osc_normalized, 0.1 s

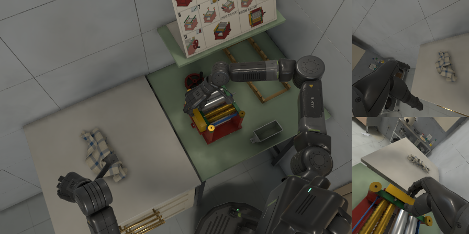R 453 -338 146, 2 0 -100, 59 81 1, 23, tips 15 28 125, 23 65 126, 5 65 125, -11 43 56, -22 42 51. L 596 153 387, 0 0 -100, -100 0 0, 96, tips 15 12 123, 21 -106 124, 4 -106 125, -13 -107 122, -28 -104 102. Base. Camera 234 188 1329, 22 -36 -91, -89 -45 -3

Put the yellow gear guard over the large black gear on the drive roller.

[0.000, 0.000, 0.000, 0.000, 0.000, 0.000, 0.50, 0.000, -0.011, 0.001, 0.000, 0.007, 0.001, 0.000, 0.007, 0.001, 0.000, 0.000, 0.000, 0.000, 0.000, 0.000, 0.000, 0.000, 0.000, 0.000, 0.000, 0.000, -1.00, 0.000, 0.000, 0.000, 0.000, 0.000, 0.000, 0.000, 0.000, 0.000, 0.000, 0.000, 0.000, 0.000, 0.000, 0.000, 0.000, 0.000, 0.000]
